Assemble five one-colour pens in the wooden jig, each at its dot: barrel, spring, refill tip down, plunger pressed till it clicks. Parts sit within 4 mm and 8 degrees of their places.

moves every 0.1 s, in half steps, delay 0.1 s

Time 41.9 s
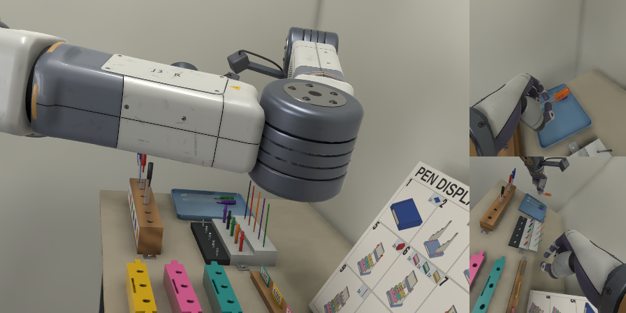C513 R527565499500600500504500600003t515534624i516560625m506544574r490540566l479539560e521532394 L499584587544589511512507401000t517464606i519444608m507455563r490458556l478458551e402569569

L469482418500516462500e429518500
L469484416500516462500e432520495
L469486416498516461500e437522488
L471486416498514463500e441522488
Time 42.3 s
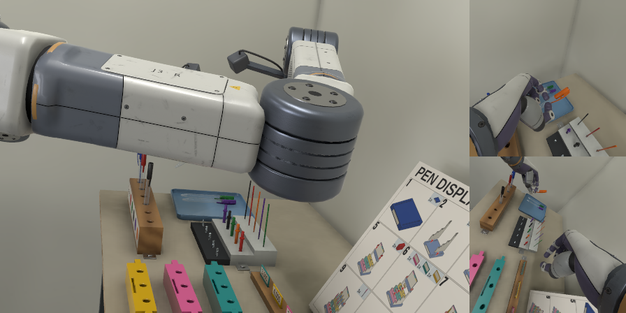C513 R527565499500600500504500600003t515534624i516560625m506544574r490540566l479539560e521532394 L494580573564576507504506400000t517464606i519444608m507455563r490458556l478458551e388574569

L471486418496516463500
L471486418496516463500
L471486418494514461500
L471486418494514461500e452524474
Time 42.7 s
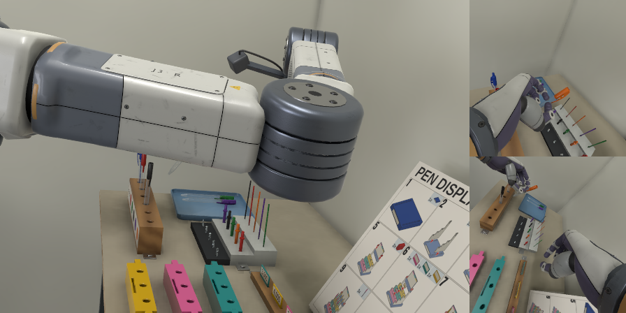C513 R527565499500600500504500600003t515534624i516560625m506544574r490540566l479539560e521532394 L488576554584554497494504400000t517464606i519444608m507455563r490458556l478458551e377578565

L473486418494514463500e454524472
L473494420494514463500e451526466
L472508426492512462500
L471534442492510464500e431534442
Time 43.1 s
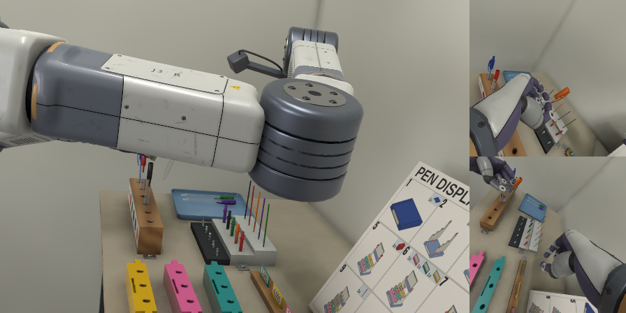C513 R527565499500600500504500600003t515534624i516560625m506544574r490540566l479539560e521532394 L484573539594533488487503401000t517464606i519444608m507455563r490458556l478458551e367584559

L470562463493506466500e414540419
L473574479496504475500e416538407
L479562490497502483500e435530416
L488540498498500489500e461518443
